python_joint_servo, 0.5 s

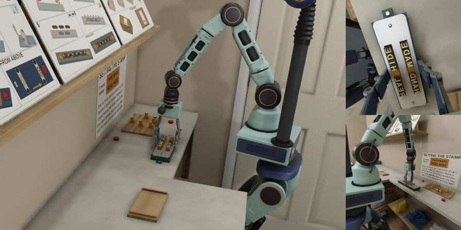R joints -12 28 12 123 -11 30 109, 400 150 860, 0 0 -100, 98 22 0, 71. Torso joints 346. Base. Camera -293 1864 1665, 34 -87 -35, -91 -40 10
arm.servo_j([-0.205, 0.480, 0.206, 2.145, -0.185, 0.532, 1.895])
arm.gripper.move(0.071)
torso.move(0.346)
base.move(0.000, 0.000, 0.000)

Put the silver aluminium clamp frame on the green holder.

arm.servo_j([-0.206, 0.482, 0.206, 2.146, -0.186, 0.530, 1.894])
arm.gripper.move(0.082)
